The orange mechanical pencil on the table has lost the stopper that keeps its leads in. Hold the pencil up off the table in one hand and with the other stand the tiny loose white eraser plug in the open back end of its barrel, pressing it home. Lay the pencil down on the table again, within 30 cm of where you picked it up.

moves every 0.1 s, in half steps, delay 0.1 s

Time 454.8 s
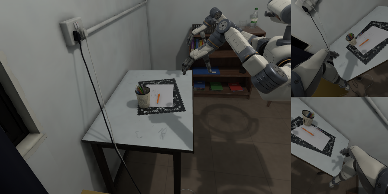C532 R582601568500600501402500520096t515488623i521606624m504606625r487607622l472604602e656594585 L555595453500600501598500479096t515512623i521394624m504394625r487393622l472396602e599578389

hold
R500506500 L500506500
R500520500e500518500 L500520500e500518500
R500536500e500536500 L500536500e500536500
R500546500e500546500 L500546500e500546500
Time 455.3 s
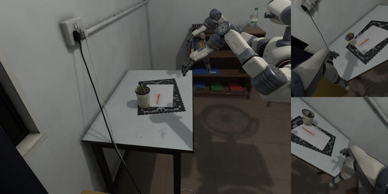C532 R582604568500600501402500520096t515488623i521606624m504606625r487607622l472604602e656595585 L555598453500600501598500479096t515512623i521394624m504394625r487393622l472396602e600579389

R500548500e502546499 L500546500e500546500
R500542500e500544500 L500542500e500544500
R500530500e496536499 L500530500e499534503
hold
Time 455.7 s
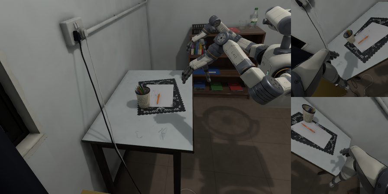C532 R582614568500600500402500520096t515488623i521606624m504606625r487607622l472604602e656605585 L555607453500600501598500479096t515512623i521394624m504394625r487393622l472396602e599589389

hold
L500500500
hold
hold
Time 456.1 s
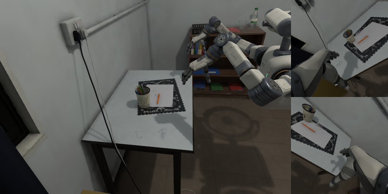C532 R582614568500600500402500520096t515488623i521606624m504606625r487607622l472604602e656607585 L555608453500600501598500479096t515512623i521394624m504394625r487393622l472396602e599591389

Lt501500500i500499500
Lt520488503i501493497m500496500r500499500
Lt550458495i502483492m500486497r499491497l499498499
Lt559429477i504468479m500466488r498484494l495492495
Lt534412458i505470478m500466485r496471483l491486489
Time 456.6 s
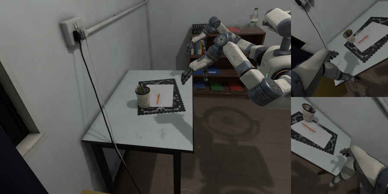C532 R582614568500600501402500520096t515488623i521606624m504606625r487607622l472604602e656607585 L555608453500600501598500479089t551489624i522384620m504384624r487388620l471395602e599591389

Lt494422456m500472482l490485486
Lt479451471r498485489l493490490
Lt483478486i500499498m501492493l496494493
Lt494498500i496511510m500506506r499501501l499498498
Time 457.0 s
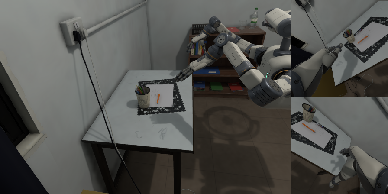C532 R582614568500600501402500520096t515488623i521606624m504606625r487607622l472604602e656607585 L555608453500600501598500479029t562400576i526361602m504350605r483361604l461380589e599591389

Lt496515510i491540523m499549522r501529516l501510508
Lt489529514i491569523m500593504r504573511l507548518
Lt477541507i495571512m502593464r506592474l514576495
Lt470542496i499552500m503556452r505566448l514567467
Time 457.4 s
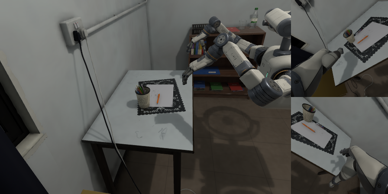C532 R582614568500600501402500520096t515488623i521606624m504606625r487607622l472604602e656607585 L555608453500600501598500479000t551417588i516413628m503422621r486414621l463409604e599591389

Lt477530493m502517468r503527457l518533459
Lt486518497
Lt493504496i501504499m500501495r501501494l501501491
Rt501500500i500501500 Lt497502498i500502500m500500496r500499495l501500496
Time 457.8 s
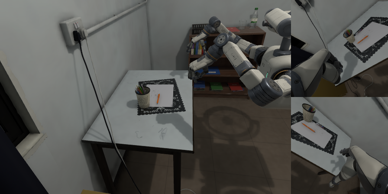C532 R582614568500600501402500520096t515488623i521606624m504606625r487607622l472604602e656607585 L555608453500600501598500479000t523454582i517450625m506457577r490461570l478462563e599591389

Rt520512503i501507497m500504500r500501500 Lt498502499i500502500l500499497
Rt550542495i502517492m500514497r499509497l499502499 Lt499502499
Rt559571477i504532479m500534488r498516493l495508495
Rt534589458i505530478m500534485r496530483l491514489
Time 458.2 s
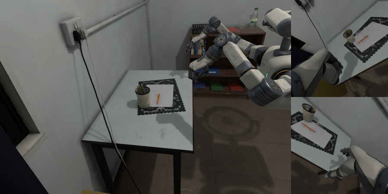C532 R582614568500600501402500520083t563524619i523621617m504623622r487615619l470607601e656607585 L555608453500600501598500479000t521456580i517452624m506456575r490459566l478461560e599591389

Rt494578456m501528482r496523485l490515486 Li500501500
Rt478548472r497519484l493510490
Rt483520489i500501498m500508493r499508492l496506493 Li500500501
Rt495501501i496489509m499493506r500503497l499502497
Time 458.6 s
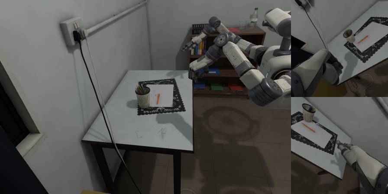C532 R582614568500600500402500520030t562599577i527639602m505650605r483641602l461620589e656607585 L555608453500600501598500479000t521456580i517453624m506456575r490459566l478461560e599591389

Rt496486510i491460523m499451522r501478514l501490508
Rt488471512i491431522m500406504r504426516l507453518
Rt476459506i496432510m502407464r507403480l514424495
Rt468458495i499452499m503444453r506426454l514433467
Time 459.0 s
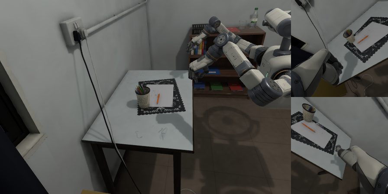C532 R582614568500600501402500520000t550582588i517584629m503577621r485592619l463591604e656607585 L555608453500600501598500479000t521456580i517453624m506456575r490459566l478461560e599591389

Rt478470493l517467457
Rt488485495i500491498m501497491l507494474
Rt495495499m500499494r500499493
R496502499t497498499r500500495l500500497 L497504503
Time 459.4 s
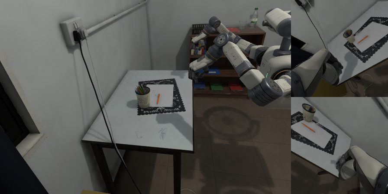C532 R582614568500600501402500520000t524547582i517551625m506543579r490540571l478539562e656607585 L555608453500600501598500479000t521456580i517453624m506456575r490459566l478461560e599591389

R479512501501500502500t497498499i500497499 L486514509501500502500
R458524502502502506500 L470528519502502506500
R433538502503502508500t499499499 L452546527501502508500
R416546502503502509500 L440558536501502510500
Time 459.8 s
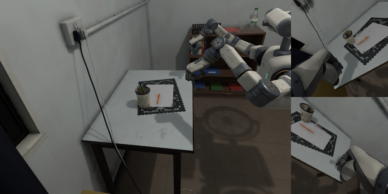C532 R576618569497600501402497521000t521545581i517548625m506543574r490540566l477539560e654608585 L551612456497600501598503478000t521456580i517453624m506456575r490459566l478461560e598593390

R410552502503502509500 L435562537502504512500
R410552502502504512500 L435564537502504512500
R411554501502504512500 L435564537504502511500
R410556504504502511500 L435566537504502511500
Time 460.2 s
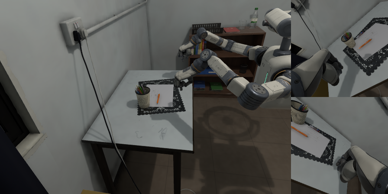C532 R556628568490599502403490523000t521544580i517548625m506543574r490540566l477539560e644612582 L537626464490599503596511476000t521456580i517453624m506456575r490459566l478461560e593599395

R412556503504502511500 L437566537504502511500e481530532
R412558503504504511500e454518471 L437568537502502512500e484528533
R413558505504504511500 L438568534502502512500
R415558504504502511500 L439568532501504510500
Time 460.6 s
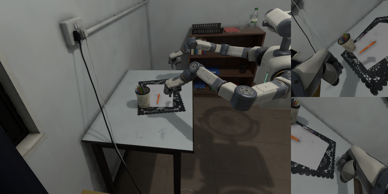C532 R537641569484599504404483524000t521544580i517548625m506543574r490540566l477539560e634617576 L523640472482598505595518474000t521456580i517453624m506456575r490459566l478461560e589606403

R417564504504502511500 L439570532503502509500
R424566505503502509500 L442572529503502508500
R432566507503502508500 L449572524503502508500
R445560506503502508500 L457564517
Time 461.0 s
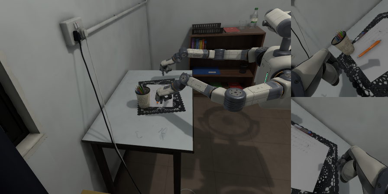C532 R520654569478597506406477525000t521544580i517548625m506543574r490540566l477539560e622621566 L510655479478597507593523473000t521456580i517453624m506456575r490459566l478461560e586614413

R463546504 L472546510501500504500
R478532503 L483532506
R491522503 L492522501
R496518501 L497518499
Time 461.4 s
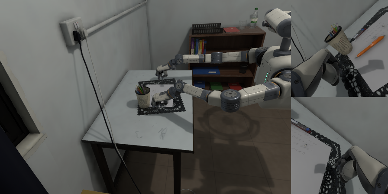C532 R512664570475597507407475525000t521544580i517548625m506543574r490540566l477539560e614624555 L504665481476597507593526473000t521456580i517453624m506456575r490459566l478461560e585620420

R500516500 L500514500
R500514500 L500514500
hold
hold
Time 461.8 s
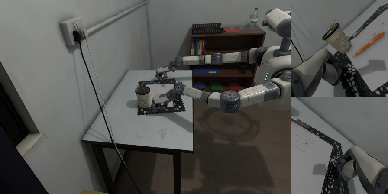C532 R512667570475597507407474525000t521544580i517548625m506543574r490540566l477539560e614625555 L504668481475597507593526473000t521456580i517453624m506456575r490459566l478461560e585621420

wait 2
R500504500 L500504500
R500508500 L500508500
hold
Li499498501
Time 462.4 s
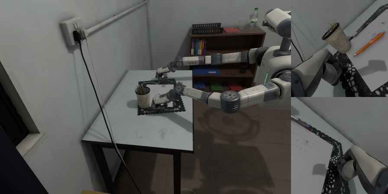C532 R512668570475597507407474525000t521544580i517548625m506543574r490540566l477539560e614625554 L504668481475596508593526473000t521456580i517453624m506456575r490459566l478461560e585622420

hold
L500508500i499497501
Le499496503
hold
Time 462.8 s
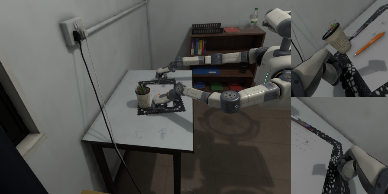C532 R512668570475597507407474525000t521544580i517548625m506543574r490540566l477539560e614625554 L504668481475596508593526473000t521456580i517452625m506456575r490459566l478461560e585621420

hold
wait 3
R498504501
hold
Ri500501500
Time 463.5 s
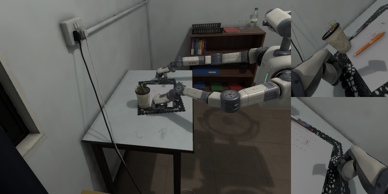C532 R512668570475597507407474525000t521544580i517547624m506543574r490540566l477539560e614625554 L504668481475596508593526473000t521456580i517452625m506456575r490459566l478461560e585621420

hold
Ri500500501
R500506500i500503501
R500510500i500502501
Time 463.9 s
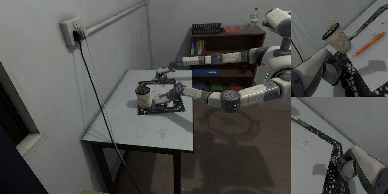C532 R512668570475597507407474525000t521544580i517548624m506543574r490540566l477539560e614625554 L504668481475596508593526473000t521456580i517452625m506456575r490459566l478461560e585621420

R500510500i500501500
hold
hold
Ri499500500
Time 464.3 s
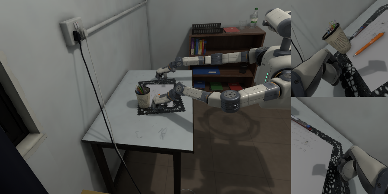C532 R512668570475596507407474525000t521544580i517548624m506543574r490540566l477539560e614625554 L504668481475596508593526473000t521456580i517452625m506456575r490459566l478461560e585621420

Ri500499500
hold
Ri500499500
R506510498i500501500 L503508497
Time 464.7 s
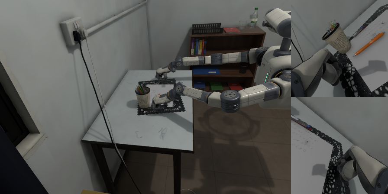C532 R512668570474596507407474525000t521544580i517547624m506543574r490540566l477539560e614625554 L504668481475596508593526473000t521456580i517452625m506456575r490459566l478461560e585621420

R515510495 L509508495
R530510490 L516508490
R546510486i499502500 L521508486i500501500
R554512484e553514554 L526508485
